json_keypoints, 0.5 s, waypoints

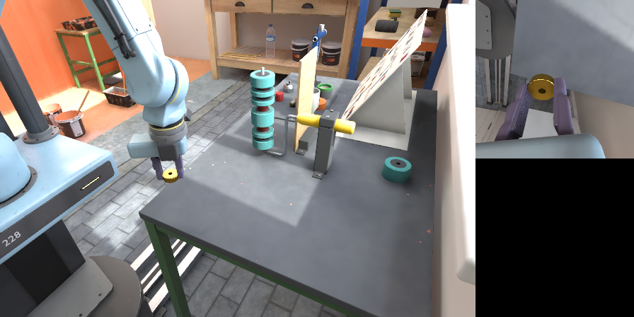R 403 196 86, -1 1 -100, 84 54 0, 30. Camera 759 -153 452, -42 70 -58, 87 48 -5
{"arm": {"points": [404.3, 194.3, 206.2, 382.2, 182.2, 86.2, 424.3, 208.9, 86.1]}}

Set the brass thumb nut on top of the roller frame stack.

{"arm": {"points": [446.1, 301.3, 320.3, 434.5, 297.0, 200.6, 442.4, 315.4, 200.8]}}
